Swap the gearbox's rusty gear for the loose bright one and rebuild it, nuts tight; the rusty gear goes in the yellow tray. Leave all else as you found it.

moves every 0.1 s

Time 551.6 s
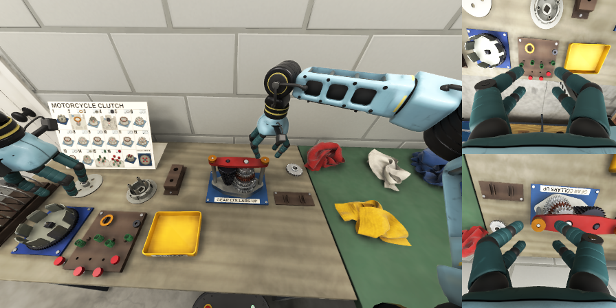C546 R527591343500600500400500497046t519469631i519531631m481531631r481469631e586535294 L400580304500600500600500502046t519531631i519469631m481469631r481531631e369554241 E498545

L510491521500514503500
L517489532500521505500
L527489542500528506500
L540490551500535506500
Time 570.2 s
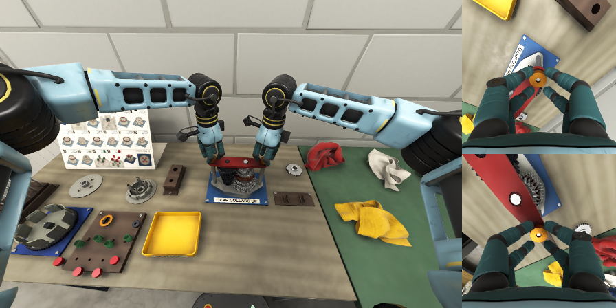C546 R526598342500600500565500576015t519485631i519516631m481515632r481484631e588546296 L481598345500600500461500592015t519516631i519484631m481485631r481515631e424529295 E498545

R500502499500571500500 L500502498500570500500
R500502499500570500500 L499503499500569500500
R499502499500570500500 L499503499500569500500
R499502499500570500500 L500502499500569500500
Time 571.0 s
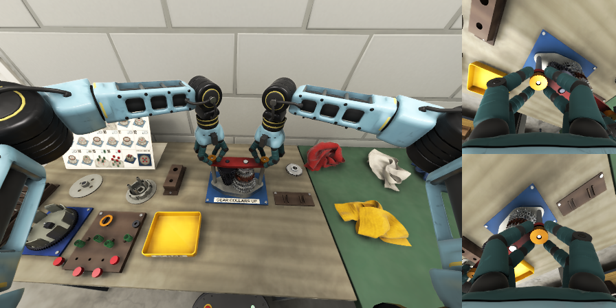C546 R526600342500600500572500431015t519485631i519516631m481515631r481484631e588544296 L481600345500600500593500536015t519515631i519484631m481485631r481515631e421536297 E498545

R499499499500570500500 L499500499500569500500
R499499499500570500500 L500500499500570500500
R500500499500571500500e497493500 L500500498500570500500e500507502
R500499499500571500500 L500499498500569500500
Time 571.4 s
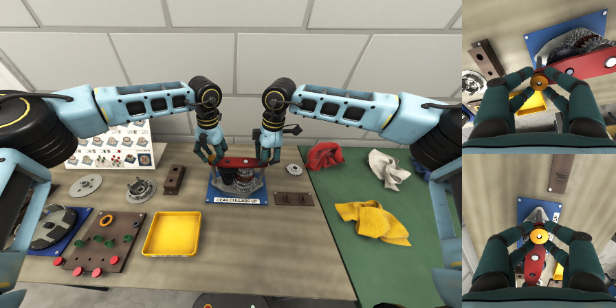C546 R526600342500600500499500400015t519485631i519516631m481515631r481484631e588542295 L481600345500600500591500458015t519515631i519484631m481485631r481515631e421539298 E498545

R500499499500571500500 L499499498500569500500
R500499498500571500500 L499499499500569500500
R500499499500570500500 L500499499500570500500
R500499499500570500500 L500500499500570500500
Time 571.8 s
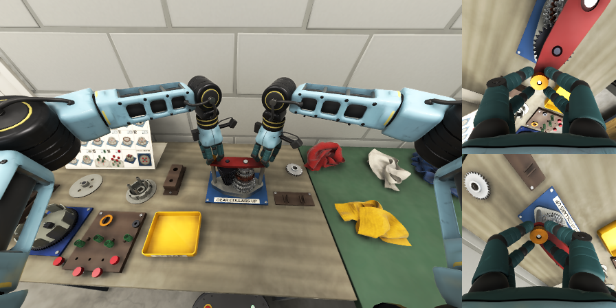C546 R526600342500600500427500432015t519485631i519516631m481515631r481484631e587540295 L481599345500600500534500406015t519515631i519484631m481485631r481515631e420541298 E498545

R500499499500570500500e496492500 L500500499500569500500e501505502
R500499499500571500500 L500500499500569500500
R499499499500567500500 L499500499500566500500
R499500498500548500500 L499499499500547500500
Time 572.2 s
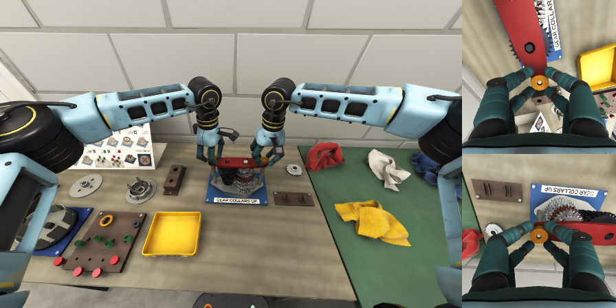C546 R526600342500600500400500506015t519485631i519516631m481515631r481484631e586537295 L481600345500600500456500410015t519515631i519484631m481485631r481515631e419543299 E498545

R499500498500526500500 L499499499500526500500
hold
R500499499
hold
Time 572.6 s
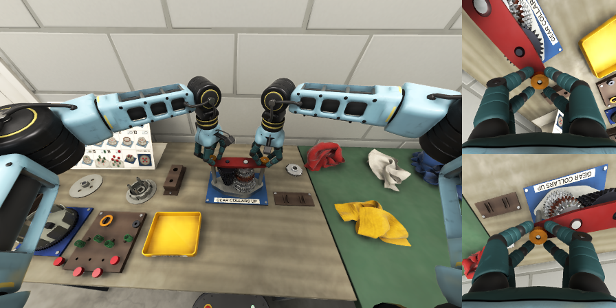C546 R526600342500600500404500528015t519485631i519516631m481515631r481484631e586537295 L481600345500600500437500422015t519515631i519484631m481485631r481515631e419544299 E498545

R500499499
Rt500504500i500495500m500494499r500504500 L500500498t500495500i500506500m500504500r500495500
hold
R500500499500488501500t500504500i500495500m500494500r500504500 L500500498500488500500t500494500i500506500m500504500r500495500
R500500499500466501500t500499500i500495500m500496500r500504500 L500500499500466500500t500499500i500506500m500504500r500495500
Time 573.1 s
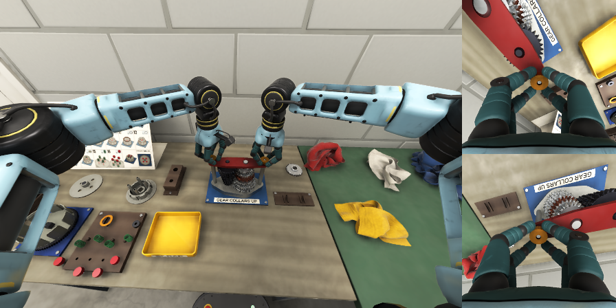C546 R526600342500600500403500525008t519488631i519512631m481511631r481487631e586537295 L481600344500600500439500421006t519511632i519489632m481488631r481512631e419544299 E498545

R500499499500445500500i500495500m500495500r500505500 L500499499500446500500i500506500m500504501r500495500
R500499499500433500500t500501500i500499500m500499500r500501500 L500499499500434500500i500506499m500499500r500495500e504492499
R500500499500429500500t500505498i500493496m500494497r500506497e500507502 L500499499500430500500t500497499i500503499m500501499r500498499
R501499499501428500500t500509496i500487493m500489494r500511494 L500500499500429500500t500493497i500508496m500508496r500492496
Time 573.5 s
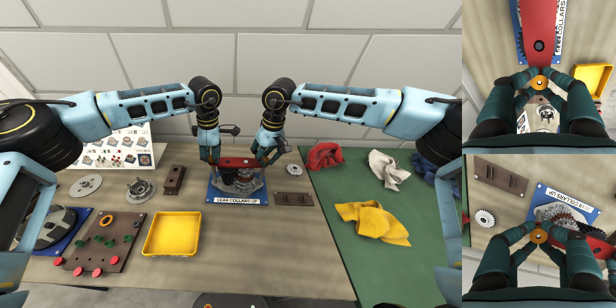C546 R526600342500600500409500459006t519488631i519510632m481507631r481490631e587539295 L481600344500600500502500400004t519512632i519492632m481489631r481509632e420542298 E498545

R501499499501428500500t500511496i500483492m500486493r500515493 L500500499500428500500t500489496i500514493m500515494r500487493
R500499499501428500500 L500499499501429500500t500489495i500518490m500517492r500483491
R500499499500428500500i500485493 L500499499501429500500r500484492
R500499499500428500500r500512494e498503502 L501499498501429500500i500516492
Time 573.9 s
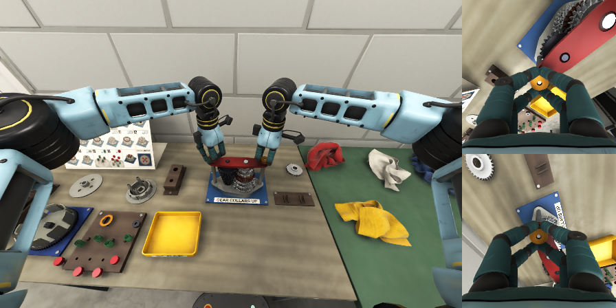C546 R526600342500600500469500405001t519492630i519509631m481505630r481493630e588542295 L481600345500600500574500433000t519507630i519494631m481493630r481507630e421540298 E498545

R500499499501428500500 L501498499500428500500
R500498500501428500500 L501498499500428500500
R500498500501427500500 L501498499500429500500e505491498
R500499500501427500500 L501498499501429500500
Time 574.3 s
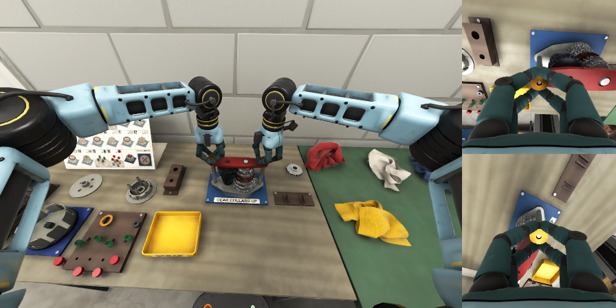C546 R527600342500600500549500413000t519493629i519509631m481505630r481493630e588543296 L481600344500600500600500509000t519506629i519495631m481493630r481507630e421538298 E498545

R500499500501427500500 L501498499501429500500
R500499500500428500500 L500498499501429500500
R500499500500428500500 L501498499501429500500
R500498500500428500500e499503501 L500498499500429500500e506489498
